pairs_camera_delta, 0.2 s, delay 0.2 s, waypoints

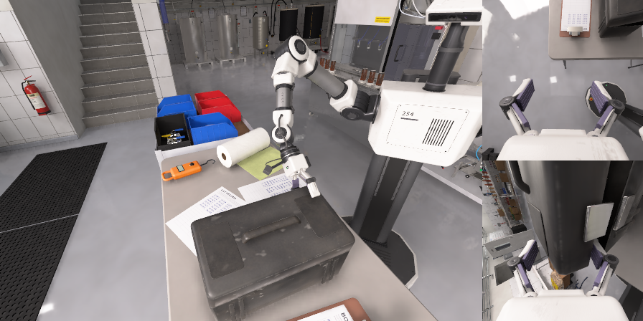R 206 116 694, 31 91 -27, -17 33 93, 86. L 663 -1 313, -47 84 27, -28 -43 86, 96. Camera 683, -6 -83 -56

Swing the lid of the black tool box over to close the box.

R: position x=-6 y=+13 z=+36 rotation rx=+0.2 ry=-0.1 rz=+0.0 grip=-1 | L: position x=+1 y=+0 z=+0 rotation rx=+0.0 ry=-0.1 rz=+0.0
